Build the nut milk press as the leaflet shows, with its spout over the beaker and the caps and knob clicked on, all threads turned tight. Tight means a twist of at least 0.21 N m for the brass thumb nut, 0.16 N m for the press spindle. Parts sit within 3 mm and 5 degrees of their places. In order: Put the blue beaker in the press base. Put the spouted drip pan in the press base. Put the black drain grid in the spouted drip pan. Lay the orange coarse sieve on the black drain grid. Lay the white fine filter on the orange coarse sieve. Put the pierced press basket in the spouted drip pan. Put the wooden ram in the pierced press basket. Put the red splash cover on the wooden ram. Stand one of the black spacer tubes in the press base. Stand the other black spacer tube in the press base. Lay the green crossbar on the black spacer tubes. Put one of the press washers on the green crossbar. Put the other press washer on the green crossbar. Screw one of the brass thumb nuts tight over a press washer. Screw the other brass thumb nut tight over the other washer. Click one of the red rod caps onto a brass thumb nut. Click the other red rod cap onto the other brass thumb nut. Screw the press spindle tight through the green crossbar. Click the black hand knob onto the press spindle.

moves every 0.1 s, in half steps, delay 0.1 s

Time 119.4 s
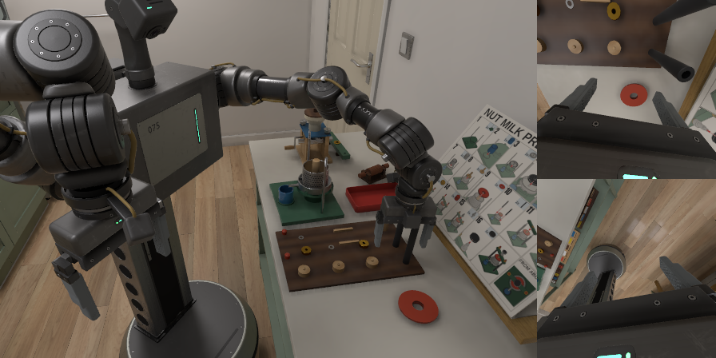C534 R451594333500600500448500415110e388522344 L576659410500600494600500501098e535581461

L529548441465444492506
L532552433461466488500
L531556427459486484500
L527550436464498486500
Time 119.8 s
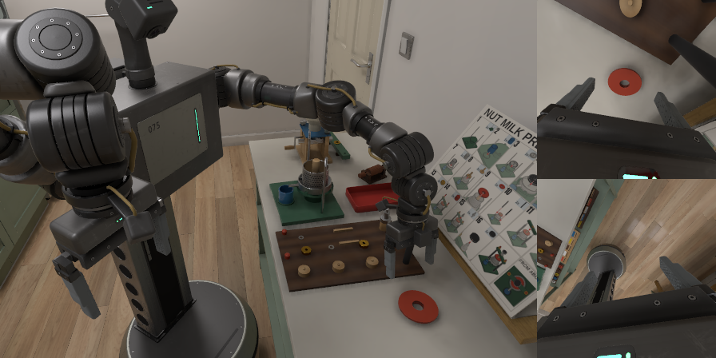C534 R451594333500600500448500415110e388522344 L582669399511596475592500539104e540591467

L523536451472500487500
L514518473
L506504488491502495500
hold
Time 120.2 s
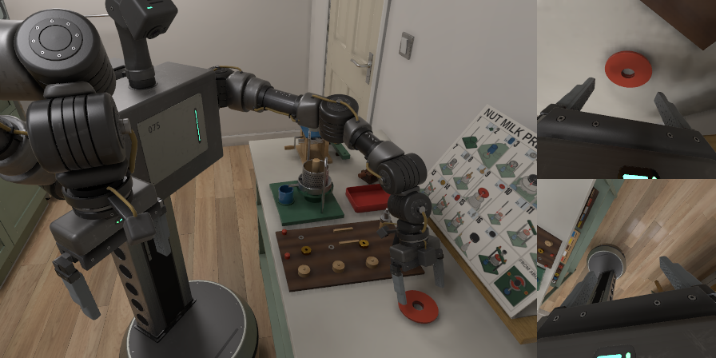C534 R451594333500600500448500415110e388522344 L586678390519589458591500541104e542601471

L500498500
hold
L499514498
L500536496
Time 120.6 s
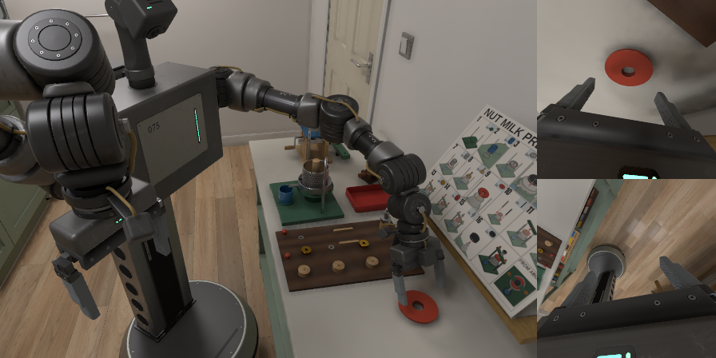C534 R451594333500600500448500415110e388522344 L586677389519588457592500540104e543601471

L499554494
L500554496
L499540498
L500522500
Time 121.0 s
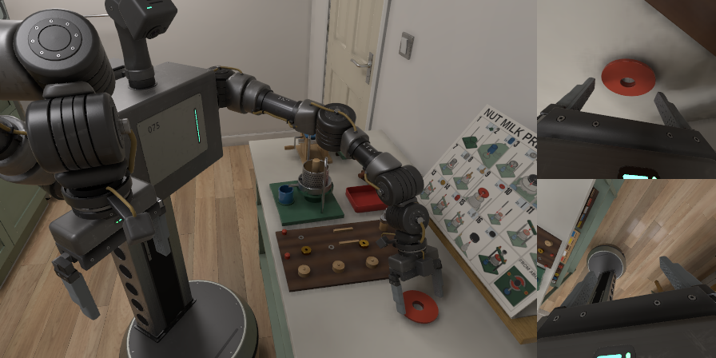C534 R451594333500600500448500415110e388522344 L586685388519588457592500540104e540607468

L501508502
L500502500
hold
L500500500500500500482
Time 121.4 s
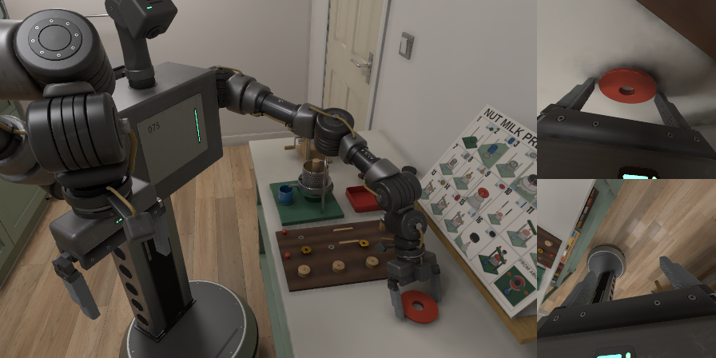C534 R451594333500600500448500415110e388522344 L586689388519588456592500540104e540609468

hold
hold
hold
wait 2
L497472504
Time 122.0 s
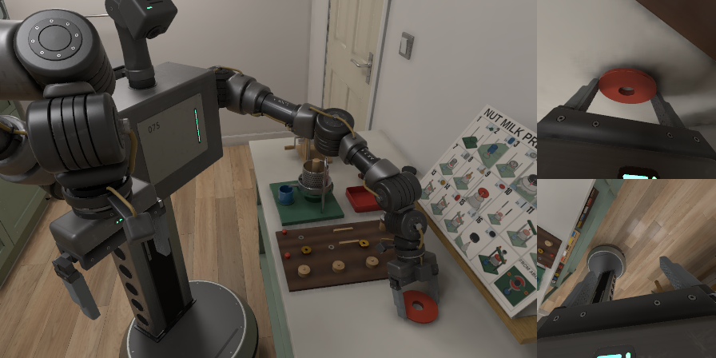C534 R451594333500600500448500415110e388522344 L586689388519588457592500540091e540609468

L491442509500502500500e526452530
L477414527500514500500
L457410545501526502500
L449404556500532500500
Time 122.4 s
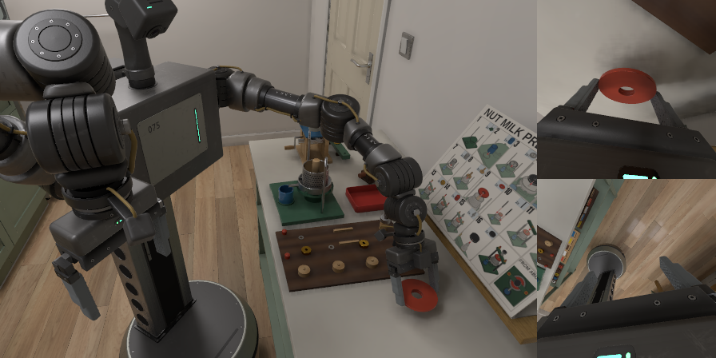C534 R451594333500600500448500415110e388522344 L583678391517588456594499535091e544602473

L444402558501532502500
L444402558501532502500
L444402558501532502500e517430576
L444402558500532500500
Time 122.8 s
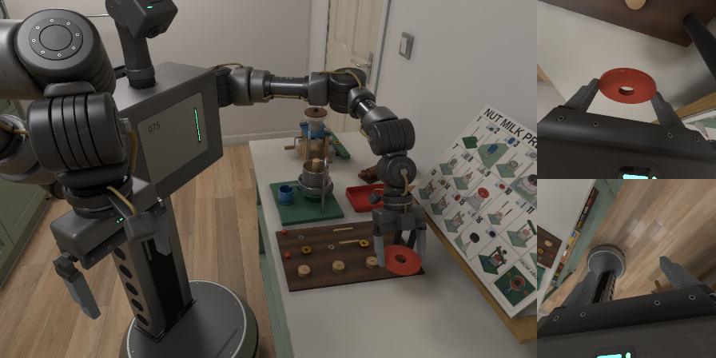C534 R451594333500600500448500415110e388522344 L573659402507588453599499515091e551589491

L442402559501532502500
L441402562501534502500
L443406565501534502500
L442414573501536502500
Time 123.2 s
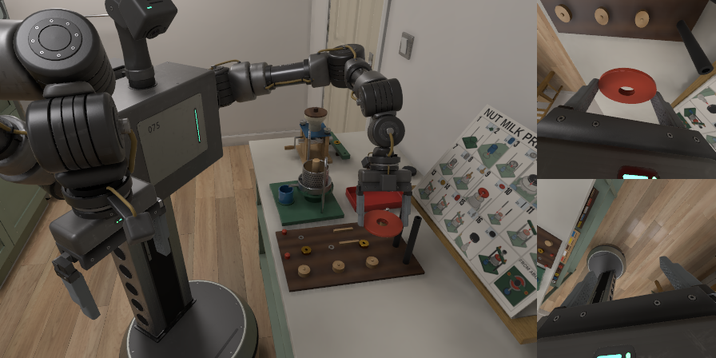C534 R451594333500600500448500415110e388522344 L562640414498588453600499493091e552577505

L441422580501536502500e492452575
L440432591501536502500e489458583
L439444599500536500500e487468588
L441458607500534500500e487482593
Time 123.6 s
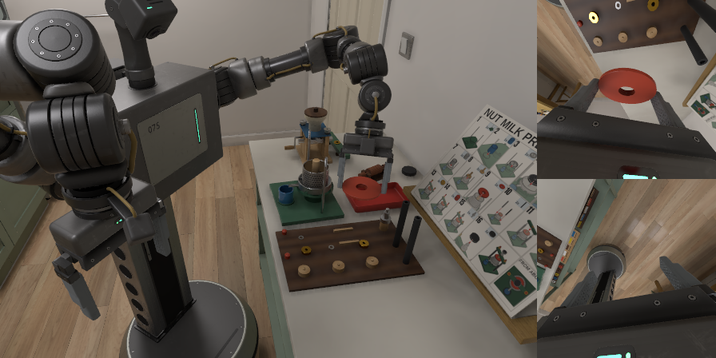C534 R451594333500600500448500415110e388522344 L550626429487588455596499471091e551568520

L440470611501534502500e484492596
L444484614501532502500e483502597
L445494616501532502500e478508597
L448498617501534502500
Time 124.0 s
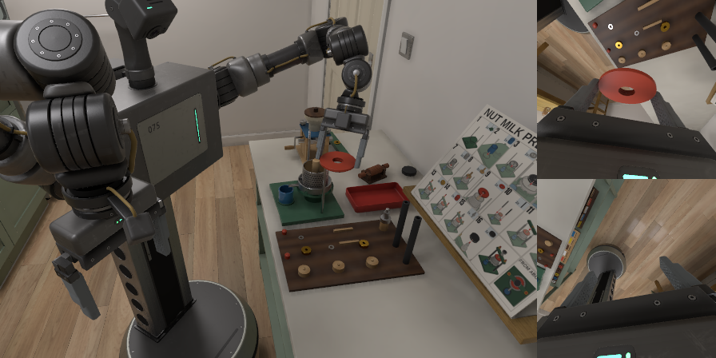C534 R451594333500600500448500415110e388522344 L539621451478588459587499451091e547566539

L447502619501538502500
L451508619501546502500
L458520620503552501500e468510576
L474540617503548501500e467510569
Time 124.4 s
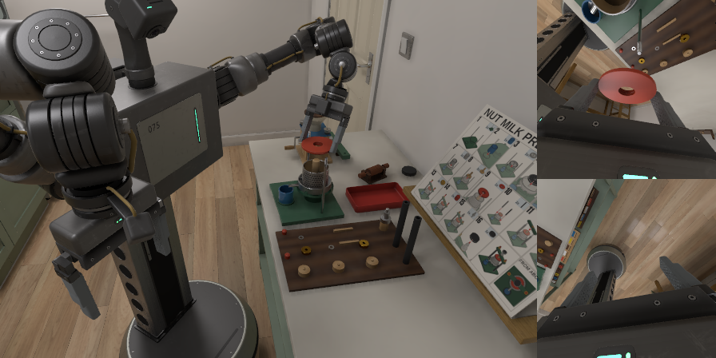C534 R450594333500600500448500415110e388522344 L529622473468588466571499430091e542569557

L492558608501540502500e467512565
L515578591501532502500e478516546
L530588567500528500500e492516520
L537582544502522499500e505516502
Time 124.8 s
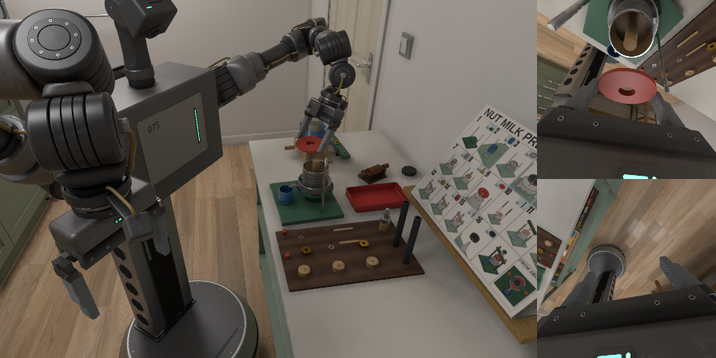C534 R450594333500600500448500415110e388522344 L529636494459588476549500413091e535572570

L533562526502516499500e511514490
L519534511
L506514504
hold
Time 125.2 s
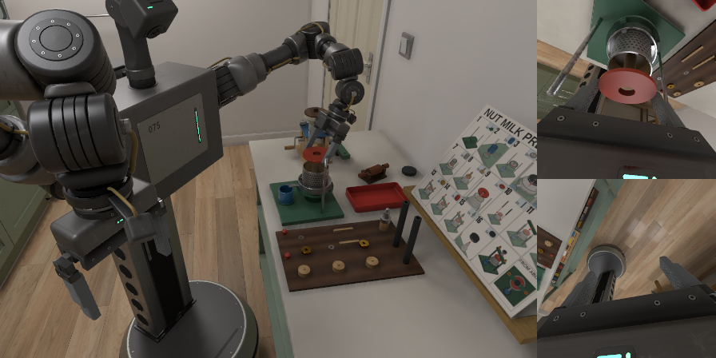C534 R451594333500600500448500415110e388522344 L533645498457588480542500409091e537574568

hold
hold
L502502499
L500506500
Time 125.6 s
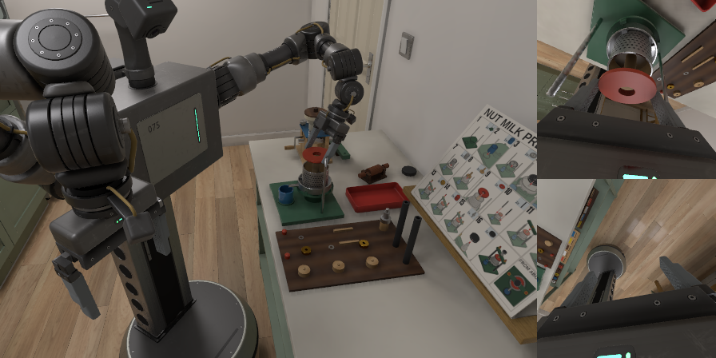C534 R451594333500600500448500415110e388522344 L533645498458588480543500410091e537574568

L498510501
L498512501
L500512500503502501500
L500512500504502503500
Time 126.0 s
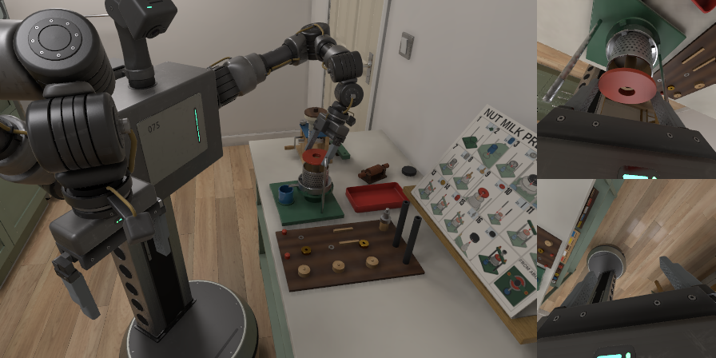C534 R451594333500600500448500415110e388522344 L533647498458588480543500410091e537575568

L500512500504500503500
L500512500504498503500
L500512500505500502500
L498512501
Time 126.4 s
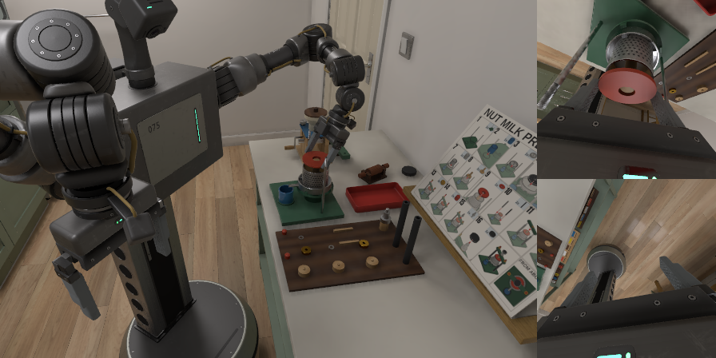C534 R451594333500600500448500415110e388522344 L533649498456588483542503409091e538575566

L500512500504500500500
L500512500503500501500
L500512500503500501500
L500510500
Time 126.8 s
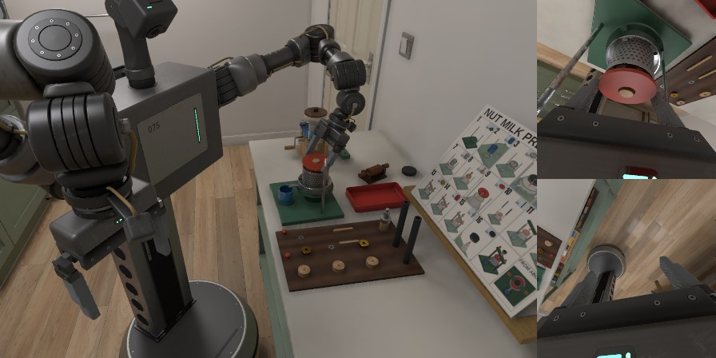C534 R451594333500600500448500415110e388522344 L533652498455588485542506409091e540576564

L500508500
L502508499496500497500
L500508500491500495500
L500508500487500495500
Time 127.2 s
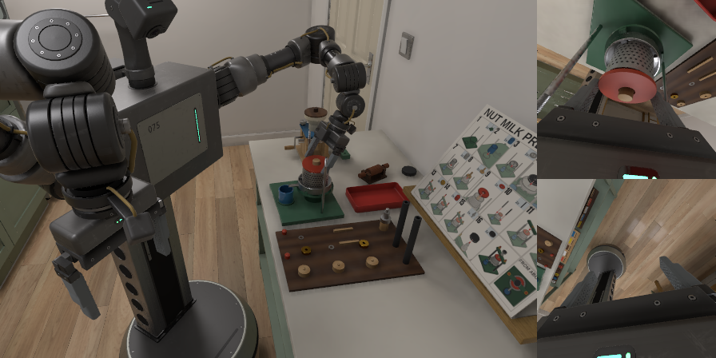C534 R450594333500600500448500415110e388522344 L533654498456588484542504409091e540577565

L501506502
hold
hold
hold
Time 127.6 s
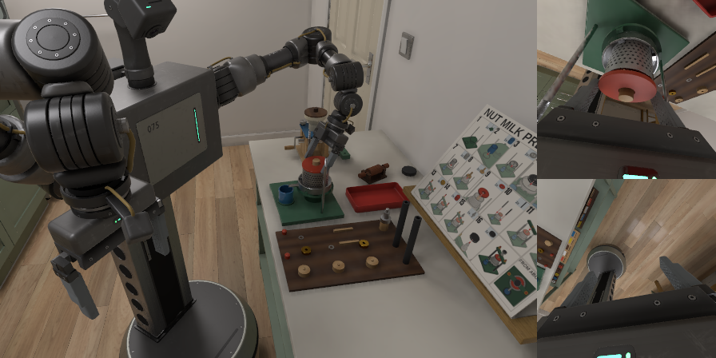C534 R450594333500600500448500415110e388522344 L533654498457588480542500409091e538578568

L503504501
L503500501
hold
L501500502
L499500503
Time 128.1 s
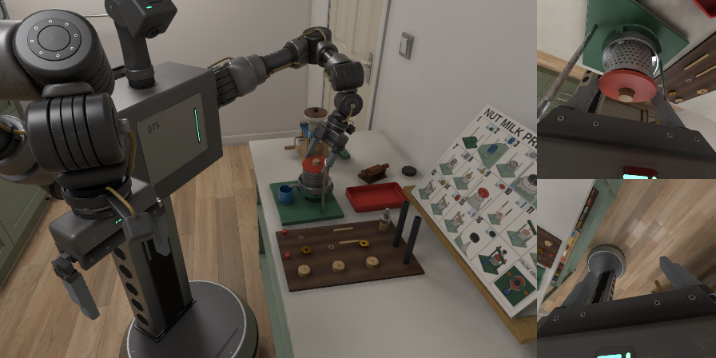C534 R450594333500600500448500415110e388522344 L533654498457588480542500409091e538578568

L496500502
hold
L499500498
hold
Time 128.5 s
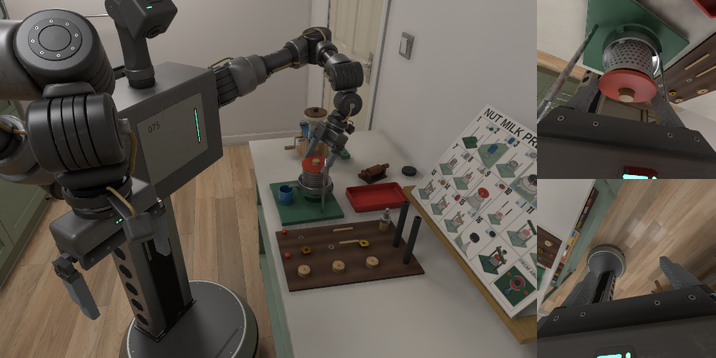C534 R451594333500600500448500415110e388522344 L533654498457588480542500409091e538578568

L501500497
hold
L504500500
L503500501
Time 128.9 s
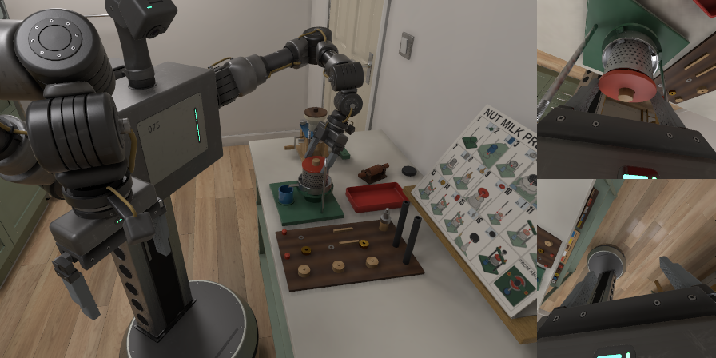C534 R451594333500600500448500415110e388522344 L533654498457588480542500409091e538578568

hold
L498502501
L498506501
L499506503
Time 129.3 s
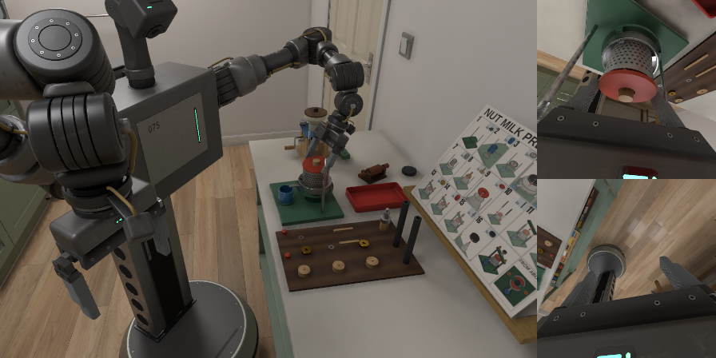C534 R451594333500600500448500415110e388522344 L533654498457588480542500409091e538578568

hold
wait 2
L501504502
L502500499
L503500501
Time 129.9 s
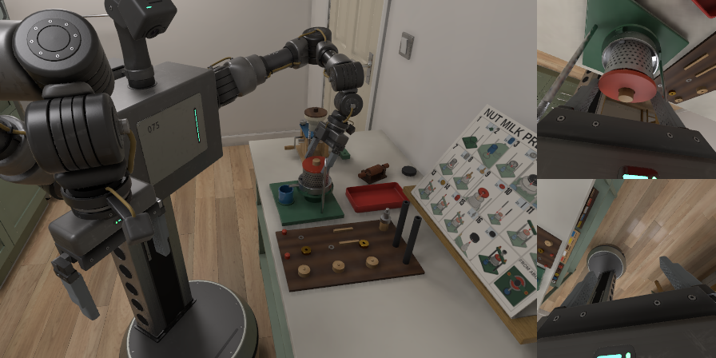C534 R450594333500600500448500415110e388522344 L533654498457588480542500409091e538578568

L501500502
L497500504
L495500503
L496500500
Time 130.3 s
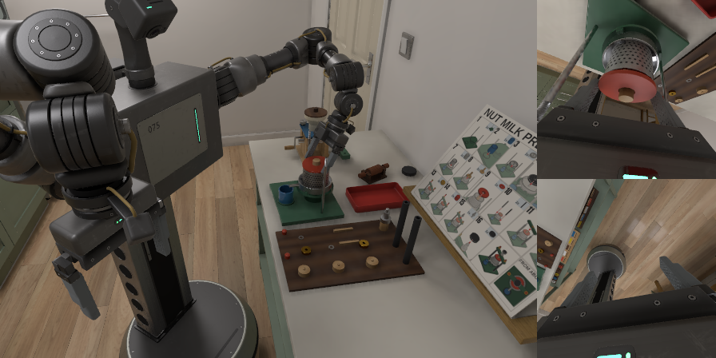C534 R451594333500600500448500415110e388522344 L533654498457588480542500409091e538579568

L496500497
L500500496
L502500495
L504498498
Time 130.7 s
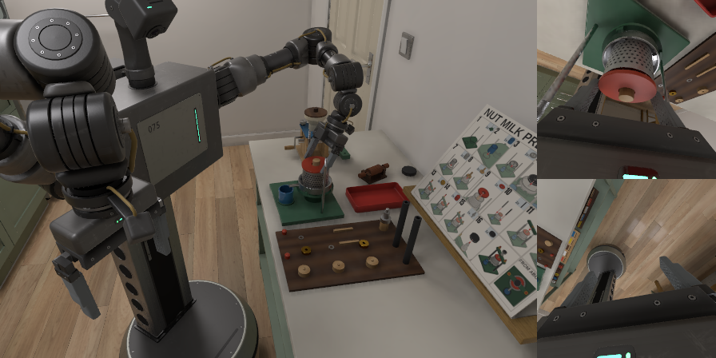C534 R451594333500600500448500415110e388522344 L533654498457588480542500409091e538579568

L504498500
L504500503
L499502503
hold
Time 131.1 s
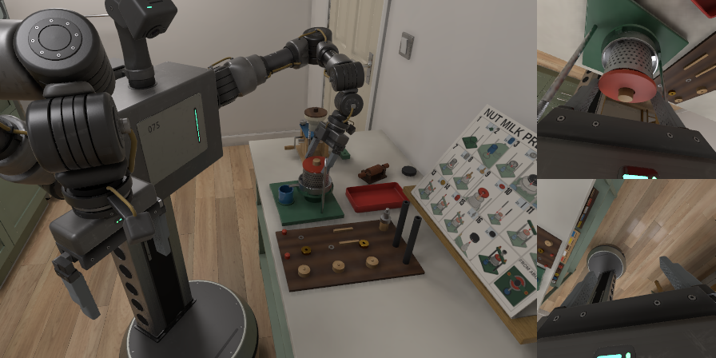C534 R451594333500600500448500415110e388522344 L533654498457588480542500409091e538578567

L499504503
hold
L499504503
hold
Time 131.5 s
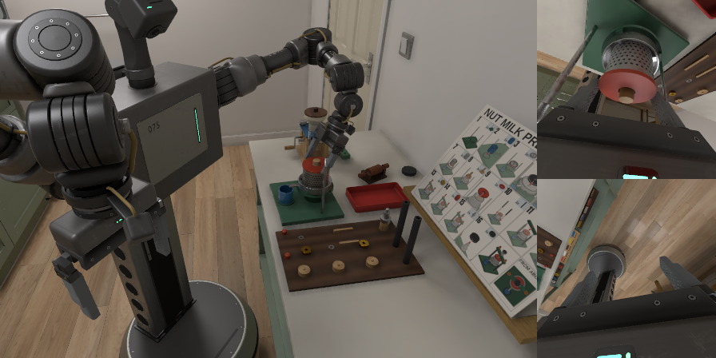C534 R451594333500600500448500415110e388522344 L533654498457588480542500409091e538579568

L500502500
hold
L500500500500500500512
hold
hold
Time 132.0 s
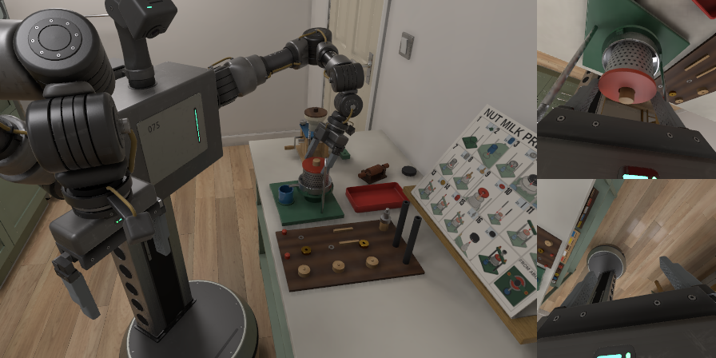C534 R451594333500600500448500415110e388522344 L533655498457588480542500409096e538579568

hold
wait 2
L500476500e496482500
L504456498501500497500
L523452487506500488500
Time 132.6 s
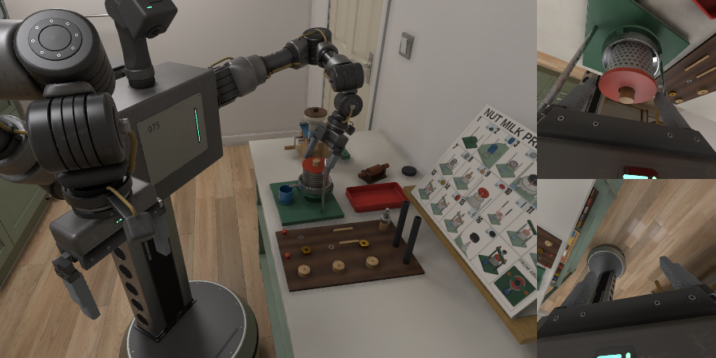C534 R451594333500600500448500415110e388522344 L533654498457588480542500409103e538578568

L544464476510500480497
L569476464515500471500
L582484458517504465500e523446424
L580488459513522463489e520442413
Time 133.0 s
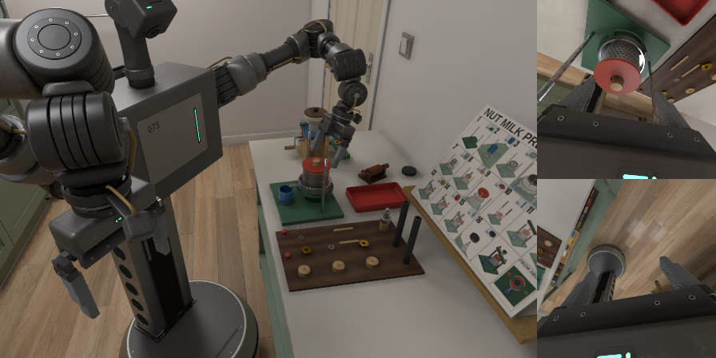C534 R450594333500600500448500415110e388522344 L541646494468593485542500409100e540571562

L573488462511542463480e514444415
L565490464508556465500e505442420
L565490460505564469492e502448426
L566490448502576477500e504462425
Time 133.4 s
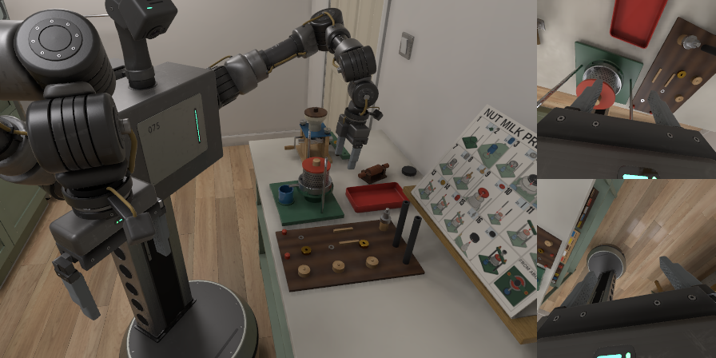C534 R451594333500600500448500415110e388522344 L555644487489599498520500402080e543560545

L566490435500584487489e507478419
L561494428499592494500e506484417
L555496425498596496495e503486414
L545498427499596498500
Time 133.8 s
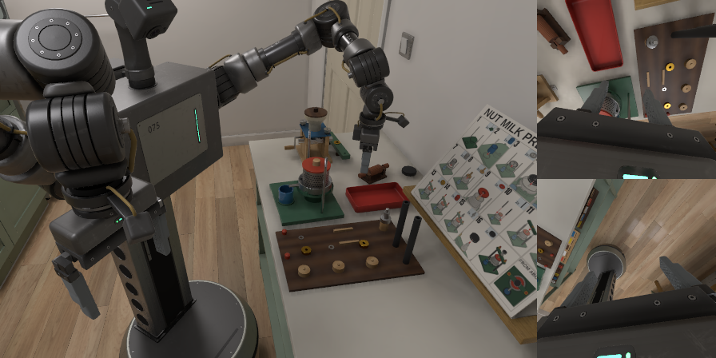C534 R451594333500600500448500415110e388522344 L568642476500600501466501406061e545554529

L541498424500596500495e504504411
L538498417500598500500e501510406
L536502414497596499496e498514408
L532502415488586497500e501520442
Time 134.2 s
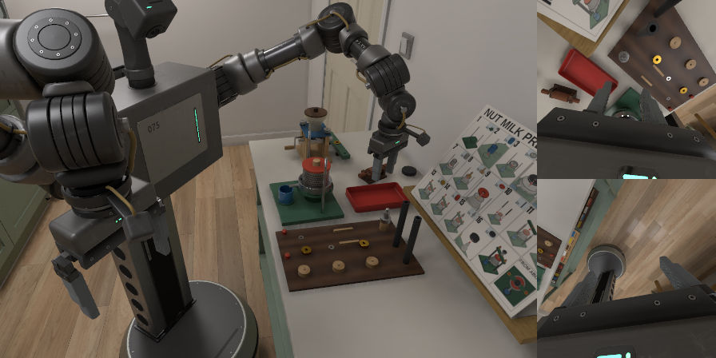C534 R450593333500600500448500415110e388522344 L577641461500600501416500445051e545554511

L529502422478576495496e509528478
L525500428469566495500
L523502429465558497496
L525500419462538500500
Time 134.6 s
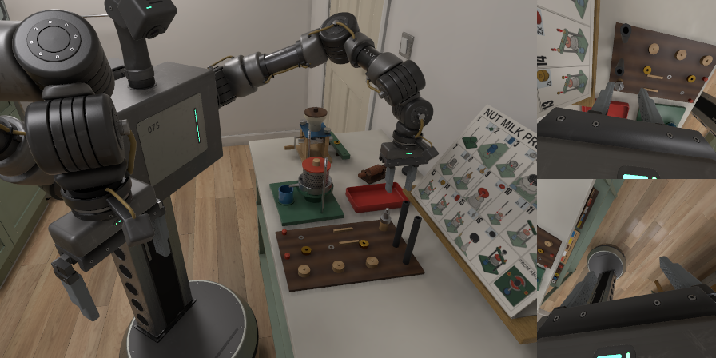C534 R450594333500600500448500415110e388522344 L583642445500599488400500495043e546558503

L527500409460516504497
L525498419464502504500
L520500439472498502500
L511498468483498502500
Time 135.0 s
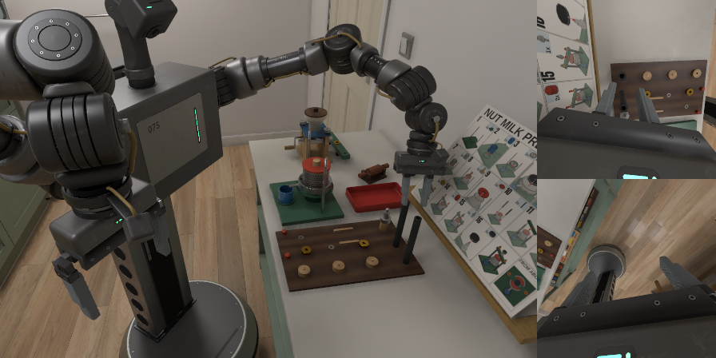C534 R451594333500600500448500415110e388522344 L588642429496594465401500512036e549565502

hold
hold
hold
L500500500
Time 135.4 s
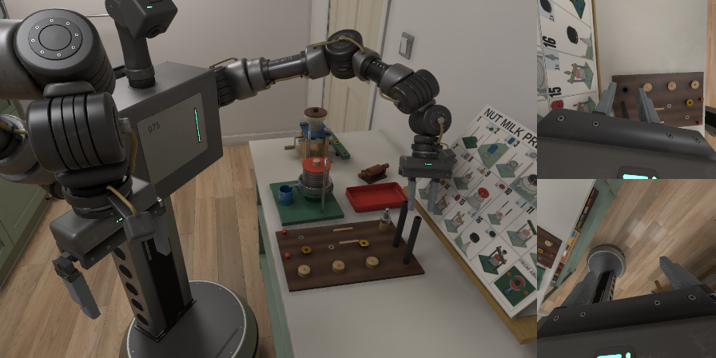C534 R451594333500600500448500415110e388522344 L590642425496591458401500511036e550568502

L500510500
L500526500
L499540498
L499544498500502500500
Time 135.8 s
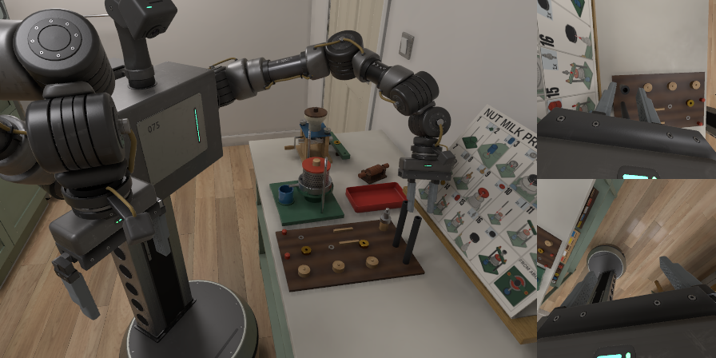C534 R450594333500600500448500415110e388522344 L590644425496591458401500511036e550569502

L499544498
L500538500
L500528500
hold
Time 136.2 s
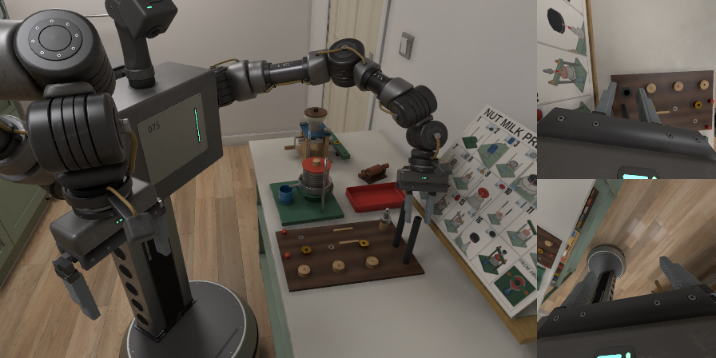C534 R451594333500600500448500415110e388522344 L589652425495591458401500512036e551574501

hold
hold
L500500500500500500464
hold
hold
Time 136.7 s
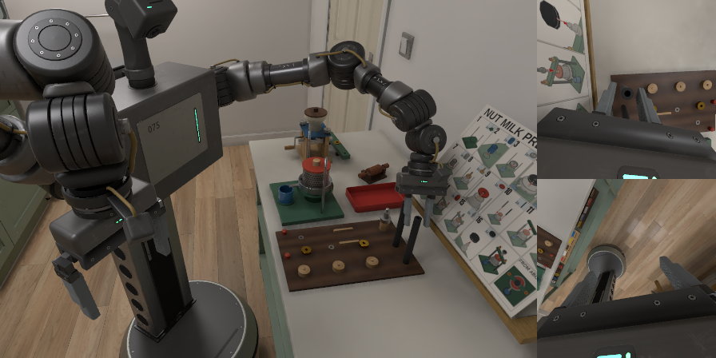C534 R451594333500600500448500415110e388522344 L590654425495591458401500512036e551575501

hold
hold
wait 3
L498476501
L499452503
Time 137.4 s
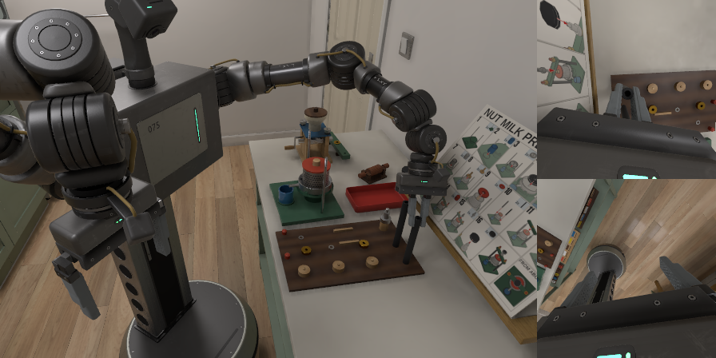C534 R451594333500600500448500415110e388522344 L590654425495591458401500512016e551575501

L497426504
L489418510
L470414530501504502500
L449420551501506502500
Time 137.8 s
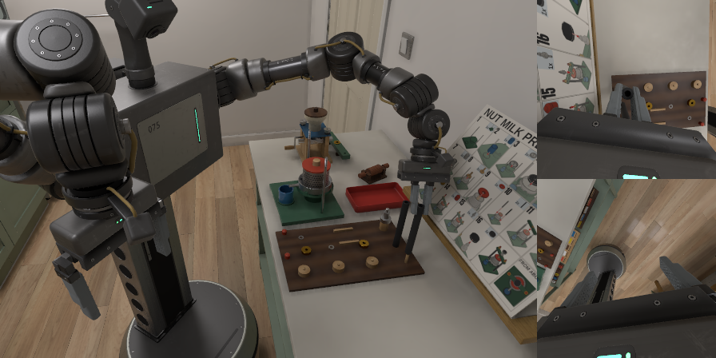C534 R451594333500600500448500415110e388522344 L588640426495591458401501512016e549565505

L438424565501508502500
L436426569500510500500
L435426567500510500500
L435428567501510502500
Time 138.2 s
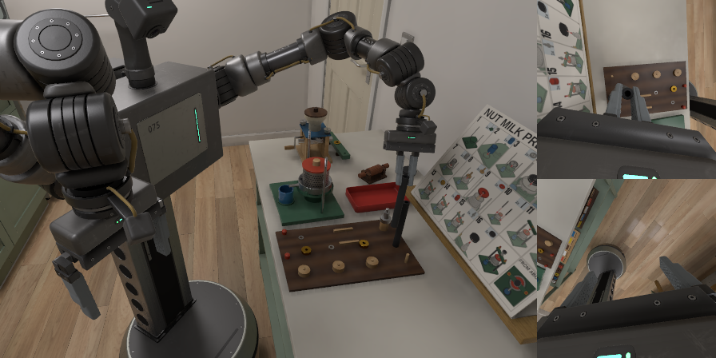C534 R451594333500600500448500415110e388522344 L578627436493591458401500517016e547558518

L434428565501508502500
L435428567501510502500
L433428568501512502500
L432430571501514502500e463468571
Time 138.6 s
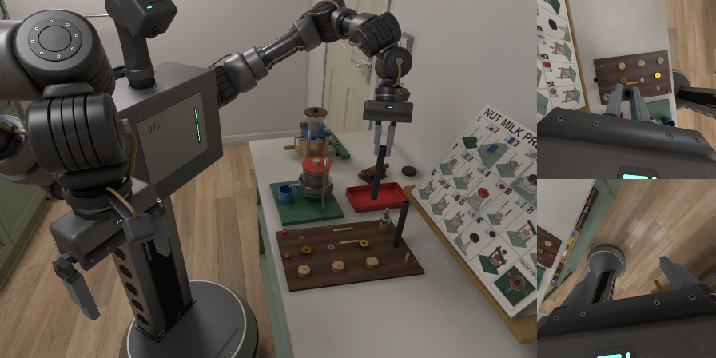C534 R451594333500600500448500415110e388522344 L566613448491591459403500522016e542550534

L430436572501512502500e460472573
L428442572501510502500e461480575
L426452576500508500500e462492578
L428464575500506500500e464502577
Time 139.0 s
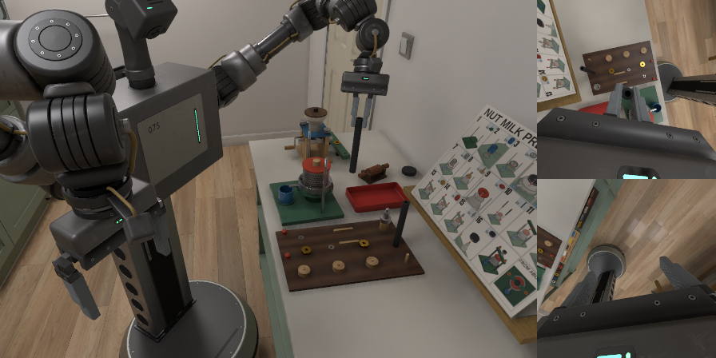C534 R451594333500600500448500415110e388522344 L552600462487591460405500530016e535545548

L437480566501504502500
L451492550501504502500
L472500529
hold
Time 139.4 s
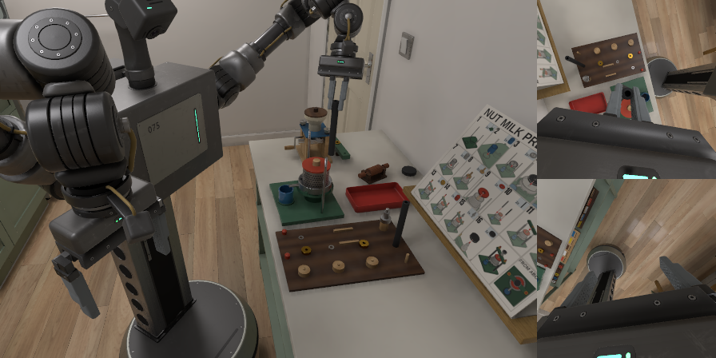C534 R450593333500600500448500415110e388522344 L539596475486591460406500533016e529547561

hold
hold
hold
L498502501
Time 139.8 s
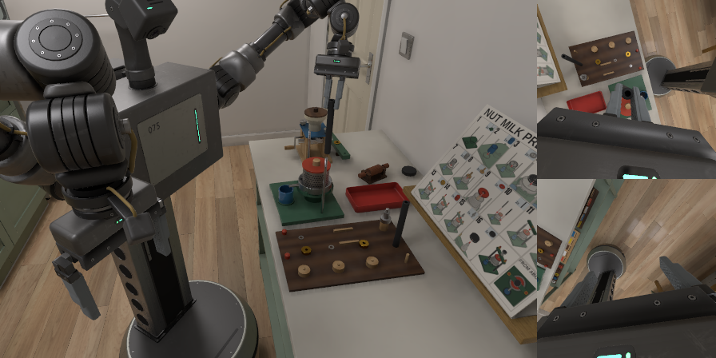C534 R451594333500600500448500415110e388522344 L538596476486591460406500534016e528547563

L498506501
L498510501
L499512498
L497512499
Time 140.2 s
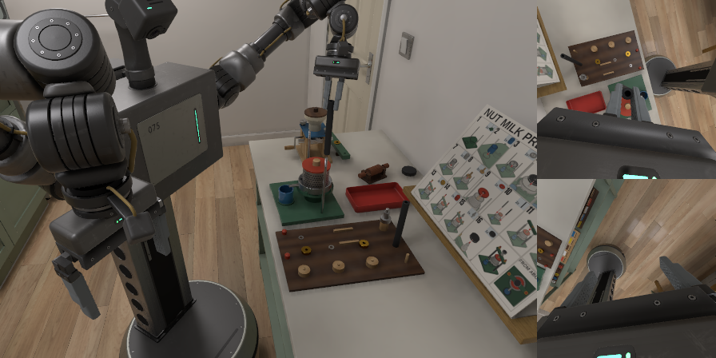C534 R451594333500600500448500415110e388522344 L538597476486591460406500534016e529548563

L498512501
L500512500
L500512500
L500512500
